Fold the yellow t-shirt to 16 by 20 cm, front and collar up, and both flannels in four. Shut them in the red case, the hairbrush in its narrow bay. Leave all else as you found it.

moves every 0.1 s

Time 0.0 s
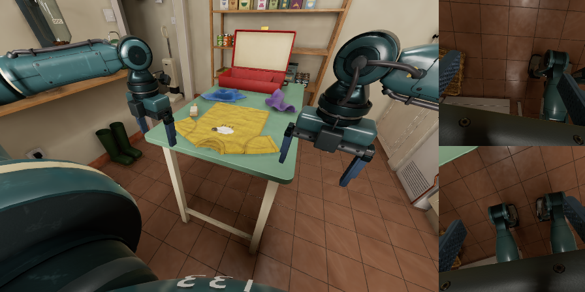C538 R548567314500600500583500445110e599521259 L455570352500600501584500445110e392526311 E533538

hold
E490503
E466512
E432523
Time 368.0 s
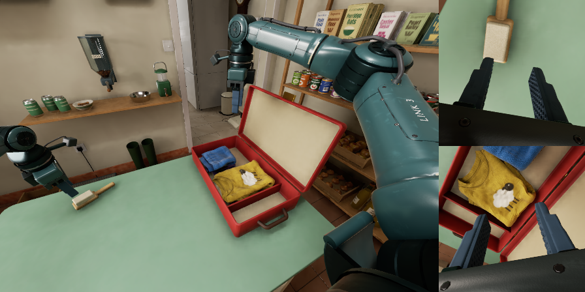C536 R515555383500600500526500596054e566518331 L381607342504599515578506437038e384540259 E474535

R507479491499481500500 L502508515503499500500
R508479491499481500503 L502508514503499500500
R508480491500482500500 L502507513503499499500
R508482491500483500500e507491494 L503508512503499499500
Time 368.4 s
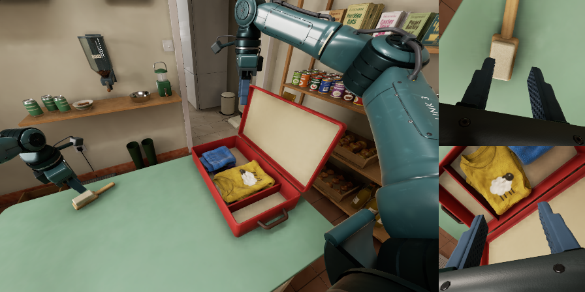C536 R518547379500600500499500600057e569516329 L382611348505598519579508439038e388543263 E474535

R508484492500484500500 L502508511503499500500
R508485492500485500504 L502508510502499500497
R508486492500486500500 L502508508
R507487493500488500500 L502507508502500500500
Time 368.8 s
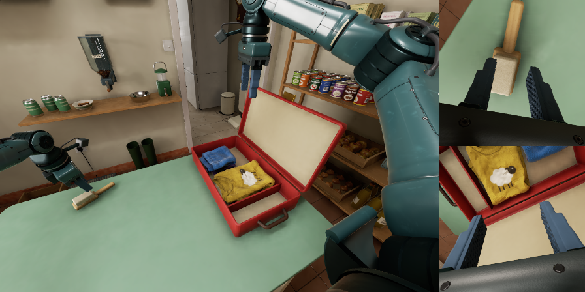C536 R522540375500600500477500597061e572513327 L383614351505598521579509440035e391546267 E474535

R507489494500489499500e505493495 L501506507
R506491494500490499503e505490493 L501507506
R506491494500491500500e505490493 L502506505501499500500
R506492495500492500500e505493494 L501505505
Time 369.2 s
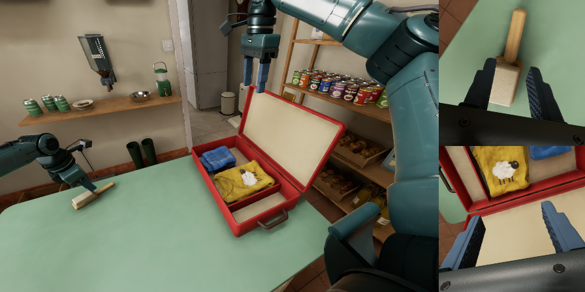C536 R524537373501600500465500594064e574510325 L383617354505597523580510440035e393549268 E474535

R505493496500493500500e504494495 L501505504501500500500
R504494496500494500500e504495495 L501505504
L500503502
R501498499500499500500
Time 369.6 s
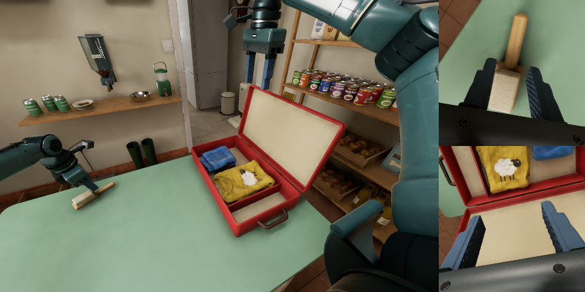C536 R526534372501600500457500590064e575507323 L383618355505597524580511441035e395550270 E474535

hold
hold
L501504502501500500497
L502509503
L502514505500500499500
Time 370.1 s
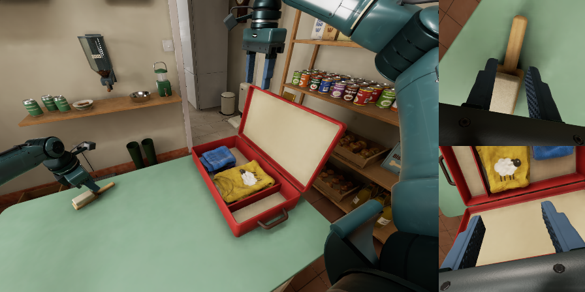C536 R526534372501600500457500590064e575507323 L384621356505597524580511441032e395551270 E474535

L502516506
L502515506
L502511505
hold
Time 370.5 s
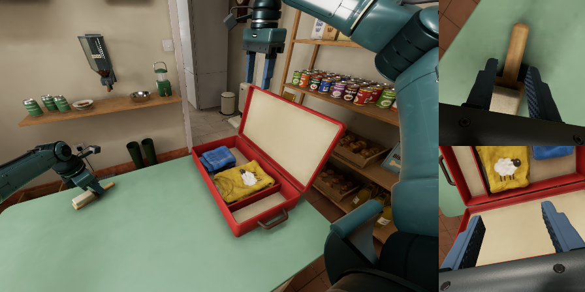C536 R526534372501600500457500590064e575507323 L385626358506597524580510441032e402556274 E474535

L500502500
hold
hold
hold
L500501501
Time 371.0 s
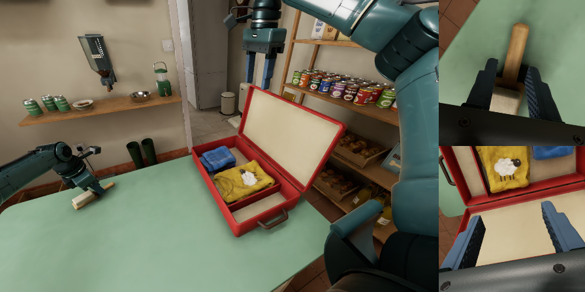C536 R526534372501600500457500590064e575507323 L385627358505597524580510441032e402557274 E474535

L500502501
L501504501
L501505502
L501505502
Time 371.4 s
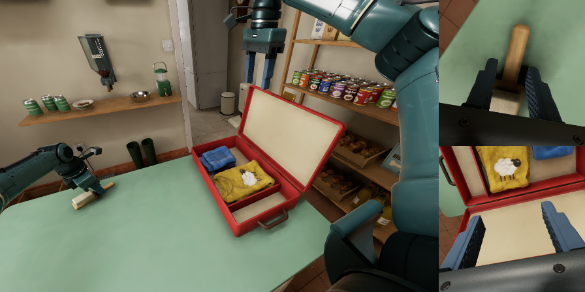C536 R526534372501600500457500590064e575507323 L385628359506597524580510441032e405558276 E474535

L500504502
L500504501
L501503501
hold
